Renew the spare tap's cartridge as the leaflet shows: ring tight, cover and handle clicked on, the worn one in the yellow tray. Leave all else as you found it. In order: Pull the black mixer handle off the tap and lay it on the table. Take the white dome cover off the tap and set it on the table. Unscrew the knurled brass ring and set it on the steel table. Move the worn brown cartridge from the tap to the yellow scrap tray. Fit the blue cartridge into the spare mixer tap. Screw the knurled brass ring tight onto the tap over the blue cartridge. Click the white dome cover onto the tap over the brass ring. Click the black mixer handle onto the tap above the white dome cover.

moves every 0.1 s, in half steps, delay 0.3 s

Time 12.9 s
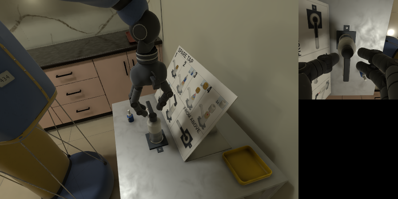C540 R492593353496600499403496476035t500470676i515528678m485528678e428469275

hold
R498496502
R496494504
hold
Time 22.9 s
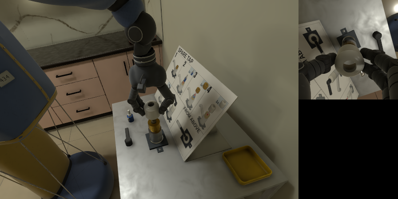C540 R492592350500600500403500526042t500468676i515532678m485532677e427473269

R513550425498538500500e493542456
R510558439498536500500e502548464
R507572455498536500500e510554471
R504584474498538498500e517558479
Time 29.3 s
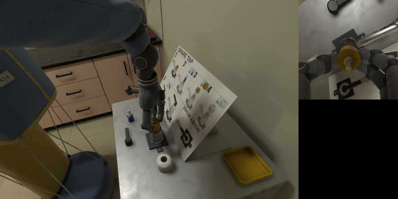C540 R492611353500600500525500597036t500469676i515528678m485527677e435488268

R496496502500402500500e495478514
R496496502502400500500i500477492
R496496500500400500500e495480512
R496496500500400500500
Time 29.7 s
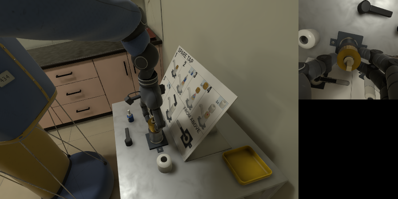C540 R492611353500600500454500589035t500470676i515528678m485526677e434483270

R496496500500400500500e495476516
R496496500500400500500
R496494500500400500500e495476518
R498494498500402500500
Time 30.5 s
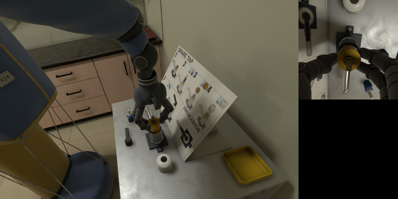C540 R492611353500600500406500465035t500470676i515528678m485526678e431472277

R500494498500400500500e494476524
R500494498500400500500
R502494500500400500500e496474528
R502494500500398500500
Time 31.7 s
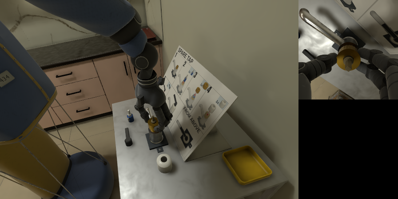C540 R491611353500600500582500443035t500469676i515528678m485526677e427457292

R500494504t500525491i500480494m500482494e505512490
Rt500512497i500491498m500492498e509520481
R500496504t500499500i500501500m500501500e511522477
R500498504500508500500t500498500i500502500m500502500e512528473
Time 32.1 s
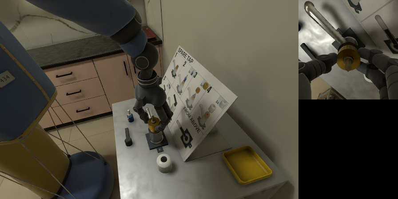C540 R491611353499600500586500450035t500469676i515527678m485526677e427457292

R500498504500540500500t500497500i500503500m500503500e515542461
R500498502500578498500
R500498502498598498500i500502500m500501500
R498498502498600500500t500499500
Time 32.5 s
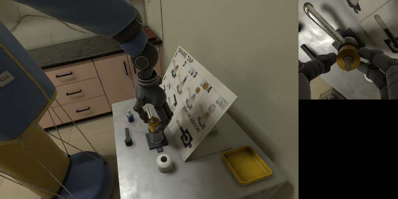C540 R491611353499600500584501445040t500466676i515529678m485528678e428461287

R498496502498598500500e509528477
R498496502500598500500i500502500m500503500
R498496504500600500500t500501500
R498498502498600500500m500503500e511530481
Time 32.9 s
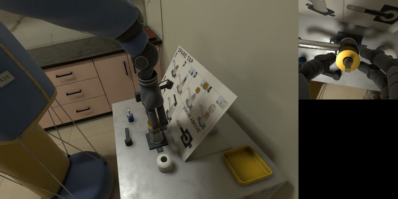C540 R492611353500600500529500404044t500465676i515532678m485530678e430468280

R498500500498600500500m500502500
R498496504498600498500e509526485
R496498502498600500500
R496496502498600500500e509528487
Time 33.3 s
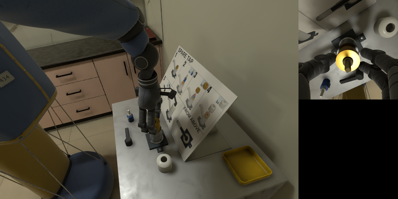C540 R492611353500600501458500409045t500465676i515533678m485533678e432474275

R498498500498600500500
R498498502498598500500e507526488
R498498504500600500500
R498496502498600498500e507526488
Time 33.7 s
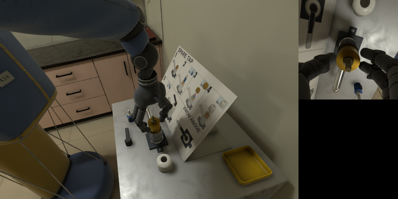C540 R492611353500600500408500461046t500465676i515533678m485533678e433479272

R498498502498598498500
R498498502498598500500e507524489
R498498502500598500500
R498498502500598500500e505522490
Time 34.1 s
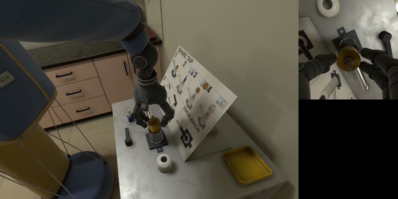C540 R492611353500600500406500533046t500465676i515533678m485533678e434484269

R498498502500600500500
R498496502498600500500
R496498502498600500500e507526491
R498498502498598500500
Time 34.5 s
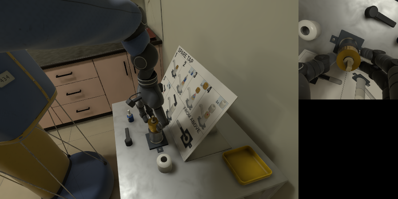C540 R492611353500600500452500587046t500465676i515533678m485533678e435489267

R498496504498598500500e505522492
R498498502500600500500
R498498502500600500500e503522492
R498498502498598500500
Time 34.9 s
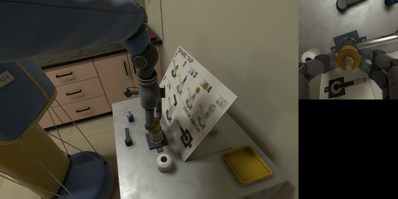C540 R492611353500600500523500597046t500465676i515533678m485533678e436493265

R498496502498600500500
R498496502498600498500e503522490
R498498502500588498500
R496498502500550500500
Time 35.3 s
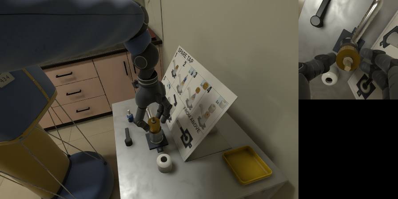C540 R492611353499600500582501557046t500465676i515533678m485533678e437497264

R498498502500516500500
hold
hold
Rt500499500i500495500m500495500
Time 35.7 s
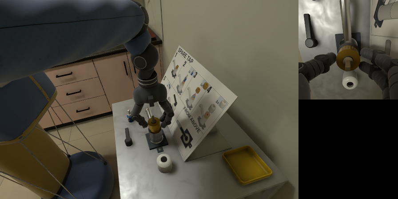C540 R492611353500600500599500511046t500465676i515533678m485533678e438501262

hold
Ri500495500m500495500
Ri500495500m500495500
Ri500495500m500495500
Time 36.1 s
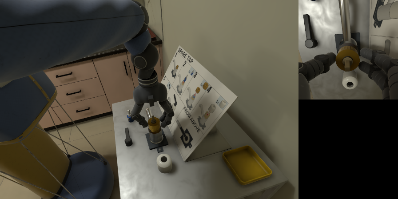C540 R492611353500600500599500511045t500464676i515531678m485531678e438501262

Ri500495500m500495500
R496498502t500504499i500497499m500497499
Rt500511497i500492497m500493497
Rt500517496i500488496m500488496
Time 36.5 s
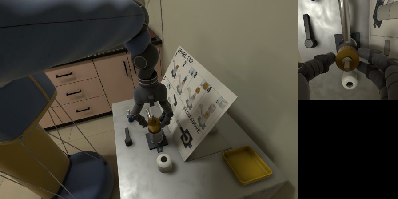C540 R492611353500600500599500511041t500464676i515527678m485527678e438501262

Rt500517496i500487496m500487496
R496496502500488500500t500517496i500486496m500486496
R498496502500452500500e498490504
R498496502500418500500
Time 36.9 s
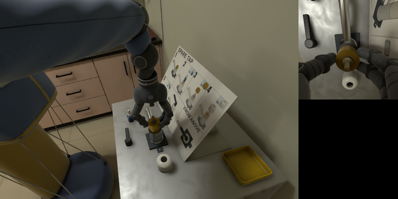C540 R492611353500600500599500511037t500467676i515526678m485526678e438501262

R498496502500402500500e498484506
R498496500500402500500
R498496500500400500500e496482506
R498496500500402500500
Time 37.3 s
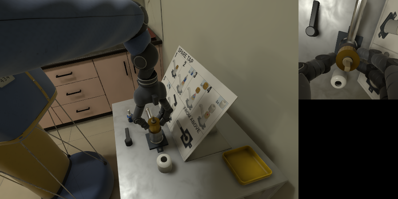C540 R492611353500600500587500550037t500467676i515526678m485526678e437499263

R498496500500402500500e496484506
R498496500500400500500
R498496500500400500500e496482506
R498496500500400500500
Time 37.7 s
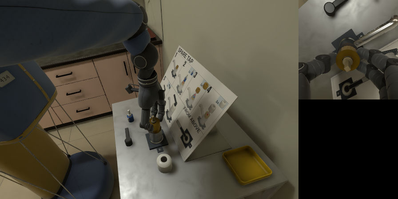C540 R492611353500600500532500595036t500467676i515526678m485526678e437495265

R498496500500402500500e495480508
R500496500500402500500
R500496500500402500500e495480508
R500496500502402500500
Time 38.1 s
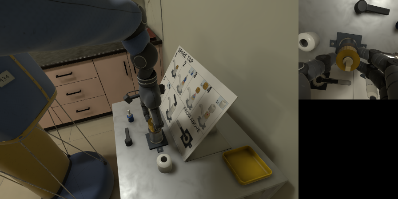C540 R492611353500600500460500592036t500467676i515526678m485526678e436491266

R500496502502400500500e494480506
R500496500500400500500
R500496502500402500500
R500496502500402500500e495478512
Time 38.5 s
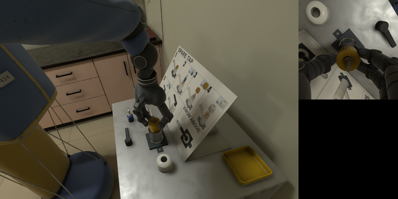C540 R492611353500600500409500542036t500468676i515527678m485526678e434486268

R500496502502402500500
R498496502500400500500e495476514
R498496502500400500500
R500496502500400500500e495476516
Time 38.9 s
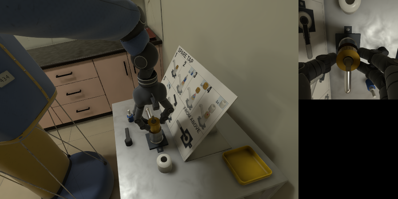C540 R492610353500600500404500471036t500468676i515527678m485526678e434481271

R500496502502400500500
R498496502502402500500e495478516
R498496502500402500500
R498496502500400500500
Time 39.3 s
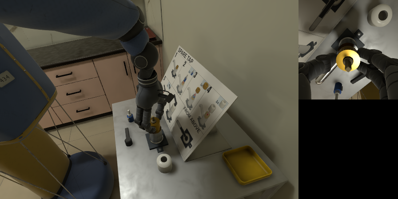C540 R492610353500600500448500415036t500468676i515526678m485526678e432476274

R498496502502400500500e493478520
R498496502502400500500
R498494502500402500500
R498494502500402500500
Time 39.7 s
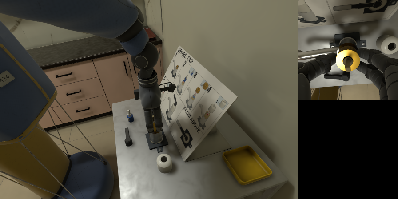C540 R492610353500600500519500402036t500467676i515526678m485526678e431471278

R498494502500420500500e495480520
R498494502500456500500
hold
hold
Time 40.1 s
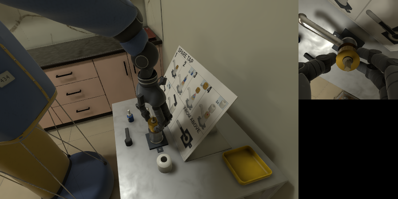C540 R492610353500600500578500438036t500467676i515526678m485526678e429465283

Rt500513496i500488496m500488496e505510490
R498496502t500505499i500495499m500496499e507518484
Rt500499500i500501500m500501500e509524481
R496498502500506500500t500498500i500502500m500502500e510532475
